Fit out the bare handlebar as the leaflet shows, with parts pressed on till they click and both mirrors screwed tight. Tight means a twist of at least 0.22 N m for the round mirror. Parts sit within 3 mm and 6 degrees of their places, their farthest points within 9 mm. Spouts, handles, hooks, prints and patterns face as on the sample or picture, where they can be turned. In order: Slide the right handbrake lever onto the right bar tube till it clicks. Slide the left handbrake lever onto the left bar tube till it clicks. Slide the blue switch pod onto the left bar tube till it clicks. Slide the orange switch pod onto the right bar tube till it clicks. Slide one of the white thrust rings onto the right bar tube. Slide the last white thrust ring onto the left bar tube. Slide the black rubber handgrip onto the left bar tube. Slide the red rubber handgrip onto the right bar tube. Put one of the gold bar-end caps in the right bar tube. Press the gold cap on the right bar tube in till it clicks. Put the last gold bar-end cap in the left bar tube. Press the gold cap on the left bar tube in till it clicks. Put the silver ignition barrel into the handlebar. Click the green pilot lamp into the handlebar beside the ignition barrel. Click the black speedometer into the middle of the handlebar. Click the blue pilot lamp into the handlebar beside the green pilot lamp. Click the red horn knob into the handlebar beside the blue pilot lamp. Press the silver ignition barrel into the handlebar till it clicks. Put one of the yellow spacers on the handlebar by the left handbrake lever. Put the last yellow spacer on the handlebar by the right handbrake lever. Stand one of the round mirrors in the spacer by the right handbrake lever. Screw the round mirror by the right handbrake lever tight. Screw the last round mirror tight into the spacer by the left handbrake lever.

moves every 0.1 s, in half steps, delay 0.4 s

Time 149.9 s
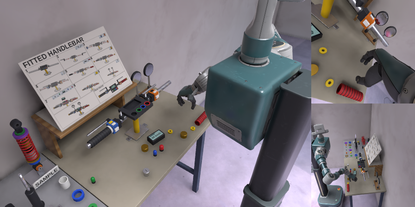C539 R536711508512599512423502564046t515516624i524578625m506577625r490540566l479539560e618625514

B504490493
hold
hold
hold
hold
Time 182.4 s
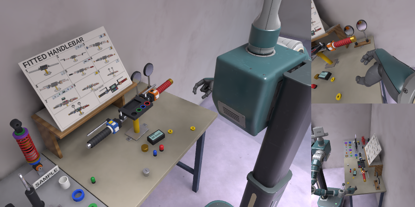C539 R552709523436557448437500578042t515519624i523577625m506575625r490541565l479539559e661650487

hold
hold
hold
B500501501
B498506504
B494514509
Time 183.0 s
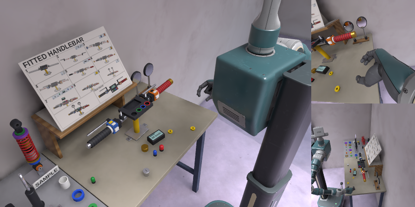C539 R555710521438560450437501578044t515517624i523577625m506576625r490540566l478539560e663648487

B490524516
B487534522
B483542528
B480550533
B477555538
B475560541
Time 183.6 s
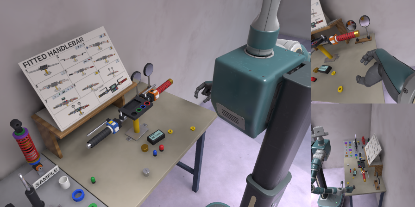C539 R548710514440560448435501576044t515517624i523577625m506576625r490540566l478539560e655647482

B473563543
B472566544
B472567545
B472566545
B473564544
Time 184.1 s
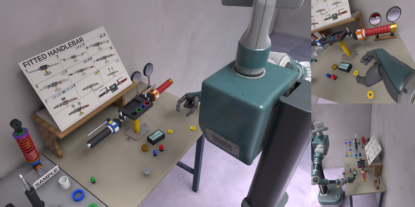C539 R520710483447560440426501567044t515517624i523577625m506576625r490540566l478539560e629647464

B474560542
B477556538
B480550534
B483543529
B486534524
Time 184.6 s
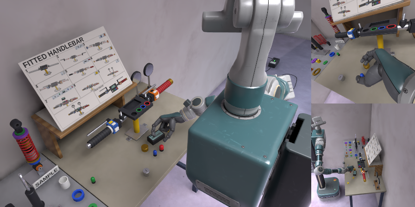C539 R492710440457561433416501554044t515517624i523577625m506576625r490540566l478539560e603648439

B490525517
B494516511
hold
hold
hold
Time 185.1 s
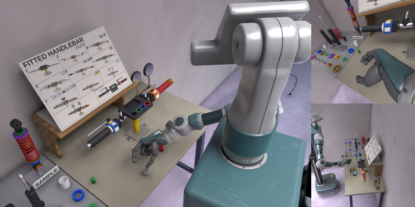C539 R477710409465561429411501545044t515517624i523577625m506576625r490540566l478539560e589648422

hold
hold
hold
hold
hold
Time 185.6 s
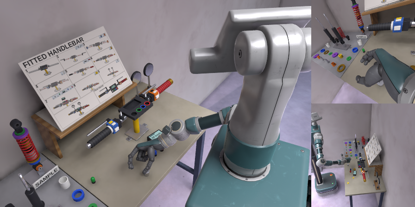C539 R476710406466560428410501544044t515517624i523577625m506576625r490540566l478539560e588648421

hold
R501502508504500499500
R502504523509500496500
R504508547518500491500
R504514568526500489500
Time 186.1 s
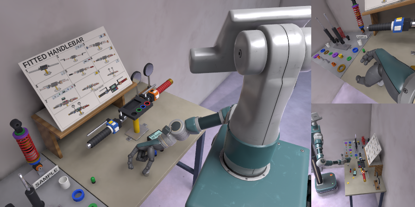C539 R476710405466560428410501544044t515517624i523577625m506576625r490540566l478539560e588648420

R503518592535502484500
R505522607540502481500
R505522615542502479500
R506524611542502481500
R506522599540502483500
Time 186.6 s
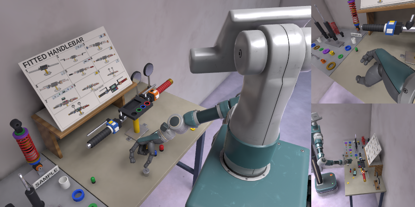C539 R477714420471575440410501544044t515517624i523577625m506576625r490540566l478539560e585642425

R505518582533500486500
R504512556524500490500
R502508533516500493500
R502504513
hold
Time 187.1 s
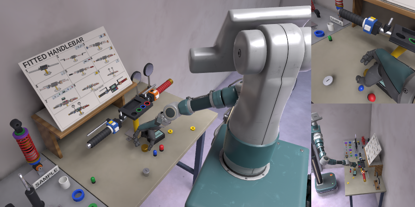C539 R479720448484594469411500545044t515517624i523577625m506576625r490540566l478539560e578638429

hold
hold
R501502496
R501510496
R499520494
R499528494
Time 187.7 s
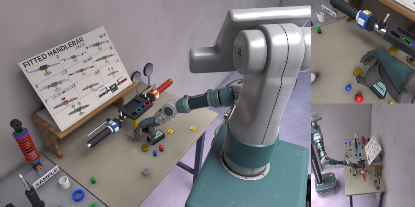C539 R479722454487596476411500545044t515517624i523577625m506576625r490540566l478539560e577639430

R499530494
R501526494
R501516494500502500500
R501510496
hold
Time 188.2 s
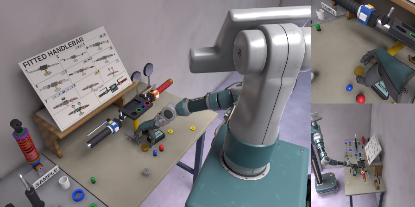C539 R479728453487596476411500545044t515517624i523577625m506576625r490540566l478539560e575643428

hold
hold
hold
hold
hold
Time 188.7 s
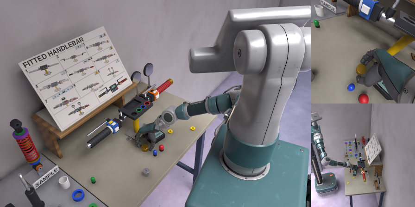C539 R479730453487596476411500546044t515517624i523577625m506576625r490540566l478539560e574645428

hold
R500500498t500505500i500496500m500495500
hold
Ri500496500m500495500
Rt500503500i500496500m500495500
Rt500503500i500496500m500495500
Rt499503500i500496500m500495500
Rt499499500i500496500m501500500
R501500496t499500500i500501500m500499500
Rt501506499i500499500m500497499r500500499l500500499
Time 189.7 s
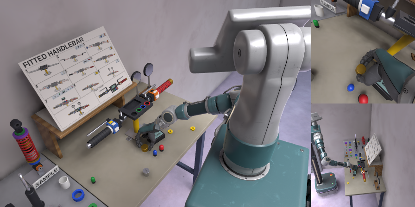C539 R479730453487596476411500546032t516523624i523571625m506569625r490540566l478539560e574645428

Rt501512498i500497499m500494498r500500497l501500497
Rt501513497i500495499
Ri499494499m500493498r500500497l501501497
R501494496t501512498i499494499r500500497
R500488498r500500497l500500498
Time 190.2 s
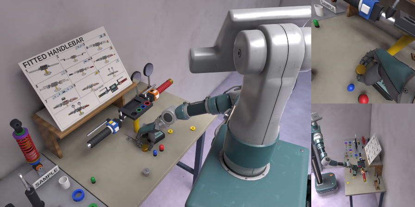C539 R479730453487596476411500546028t515524624i524569625m506567625r490540565l479539558e574645428

R503476496502500498500t501513497r500500497l500500498
R505462493505500497500l500500498
R511454484512498492500i499494498r500501497l500501498
R520456469521496488500m499493497l500501498
R529462452528496481500
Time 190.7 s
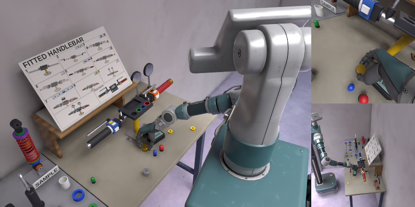C539 R479729453487596476411500546027t516525624i523568625m507566625r490540561l479540555e575644428

R533470441535496478500t501514497r500501499l500501499
R530474436541496477500
R515476430543496475500
R493476426541498475500r499501499e477552490
R460478419537500478500e447590480
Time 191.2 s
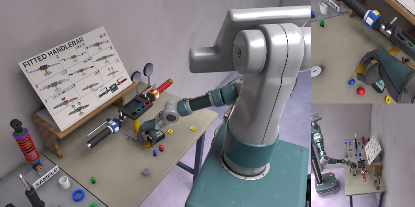C539 R484720447499600491410503544027t516525624i523568625m506566625r490541557l478541552e581634430

R432478414534502482500e414614468
R413478411531504485500
R403478409529504485500
R399480410527504485500
R399478408527504487500
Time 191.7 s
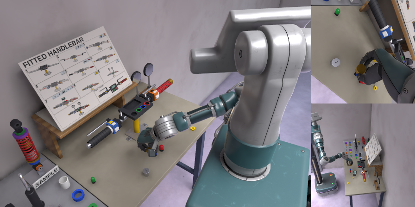C539 R483714430518595525410506544027t516525624i523568625m506566625r490542556l478542551e572650426

R400478411529506487500
R402478415529506487500t500514496r500501499e349520424
R400480437531504485500
R399480463536504482500
R402480502541508477500
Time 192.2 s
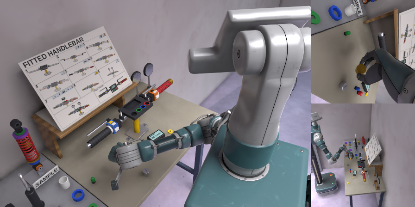C539 R458708408531583546413505549027t516525624i523568625m506566625r490542556l478542551e534671409

R404480533545508476500
R414482557543508477500
R427486564538506479500
R448488562532506481500
R468492551525504486500
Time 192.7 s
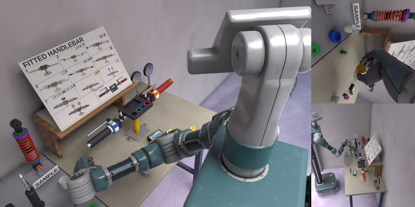C539 R433702401547558567417504555027t516525624i523568625m506566625r490543556l478542551e501666391

R489496537513500494500
R504500523504498499500t499513497
hold
hold
R502500498500500500500
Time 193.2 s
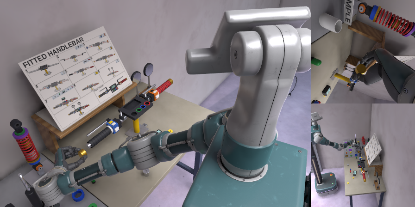C539 R418698416559528576421500561027t516525624i523568625m506566625r490543556l478542551e486657381

hold
hold
hold
hold
R502500498
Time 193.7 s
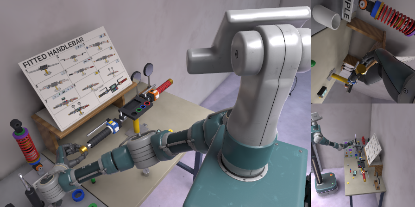C539 R419698418558527577420500560027t515525624i523568625m506566625r490543556l478542551e488657382

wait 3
R502496498
R504496501
R505496505500502502500
R509496508498502502500
R509496508
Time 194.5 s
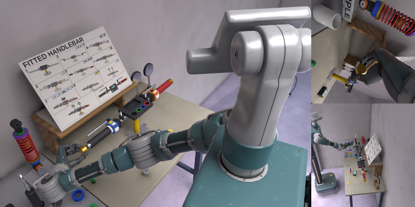C539 R419698418558527577420500560027t515525624i523568625m506566625r490543556l478542551e488657382

R509496506
R507498505
R507498505
R507498505
R507498505
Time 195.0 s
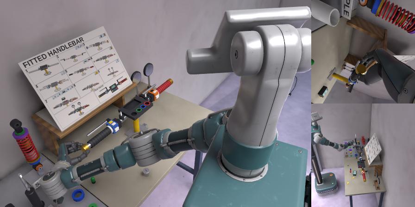C539 R421698420558529576421500561027t515525624i523568625m506566625r490543556l478542551e489658385

R508498503
R506498501
R504498501
hold
hold
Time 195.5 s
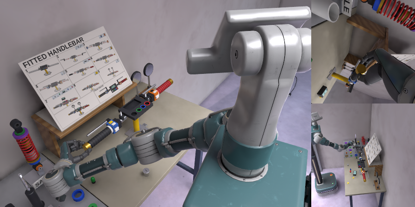C539 R422697422558529576421500561027t515525624i523568625m506566625r490543556l478542551e491658387

Rt500507498i500497499m500497499
R502498498t500501500i500500501m500499500
Rt500499500i500501500m500501500
R503498496502500500500t500499500i500502500m500502500
Rt500498500m500502500
R501500496t500497500i500503500m500503500
R496498491t500495500i500505500m500506500r500498504l501498502
R489498482m500506500r500499504l501498503
R479498468t500498500i500502500r500498507l500498506
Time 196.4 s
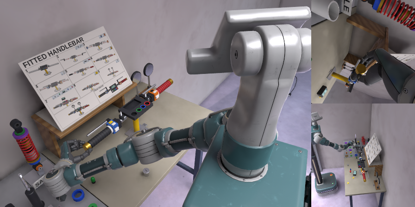C539 R423697422559528576421500561031t515523624i524570625m506568625r490543556l478542551e491658387

R473498458l500499505
R475498461r500500503e467478457
R483498472m501500500r500500502l501500502e475480471
R492498486r500500502e487488483
R499498494498500500500
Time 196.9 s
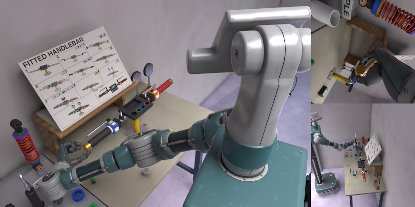C539 R418697416559528576421500561042t515518624i524575625m506575625r490540563l478539558e487657381

Rr500500501l500500501
R502498498
R502498498
R505488497
R507476493
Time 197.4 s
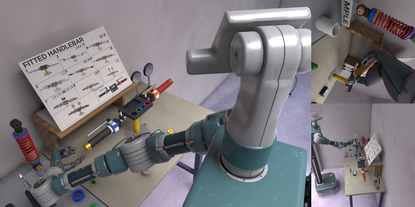C539 R416697413559528576421500561042t515518624i524575625m507575625r490541565l479539559e483654377

R514456490e506490536
R519438485
R521426484
R521428484
R517444487
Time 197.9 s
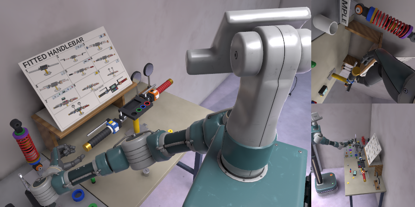C539 R417693413558529576421500561042t515518624i524575625m507575625r490541566l478539560e485654381

R510464490
R505482495
hold
hold
hold
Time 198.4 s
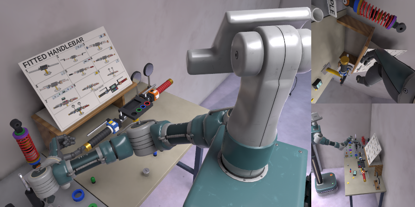C539 R421678410558529576421500561042t515518624i524575625m507575625r490541566l478539560e487651390

R501498496
hold
R499498496
R499498496
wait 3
Rt505502501i500504501m500501500
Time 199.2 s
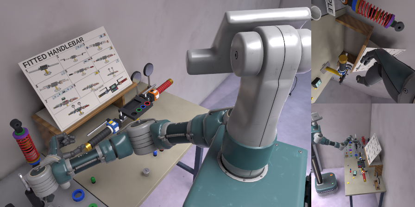C539 R421677409559528576421500561042t515518624i524575625m507575625r490541566l478539560e486650390

Rt528515499i501521499m500513503r500499507l501500501
Rt548537486i502542491m499538501r499507532l500500514
Rt546556469i503557475m498558490r494547553l492522540
Rt519563457i502544474m498553481r494592532l483564536
Rt493550463i501523482m499536478r494589499l481576511
Ri500508492m499517486r497550481l488558484
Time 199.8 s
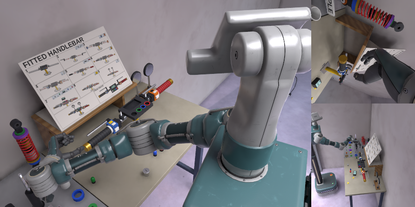C539 R421677409559528576421500561047t545534623i525598624m507593629r489539578l479538564e486650390

Rt491508495i499499502m499506495l498520488
Rt497494506i493478519m499479514r500494504l499506495
Rt494479512i490445530m499431519r503451517l501485509
Rt484466511i493421522m501402485r506412494l510443511
Rt471457501i498432506m503424456r506420460l517423482
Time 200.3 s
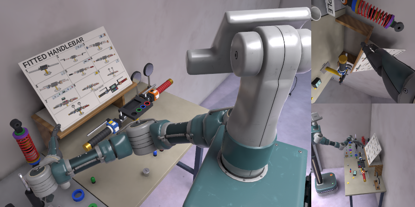C539 R421677409559528576421500561030t559602575i526642598m504651605r483638604l460619589e486650390

Rt472464496i501461497m502467457r504458448l513444459
Rt481477493i501486497l510480466
Rt492491497i500495499m500498493l503498487
Rt496498497i500498499m500500496r500500497l501500495
R500504498500498498500t499499499i500498499m500500497
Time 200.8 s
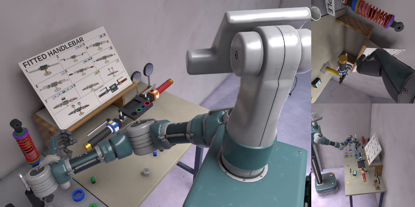C539 R421677409559528576421500561000t528550586i517552626m506544580r490541572l476539569e486650390

R500514502501494492500t498499498
R499534508501488482500i500497499
R497556518501480470500t499499499
R496570522501474462500
R496576524502470458500
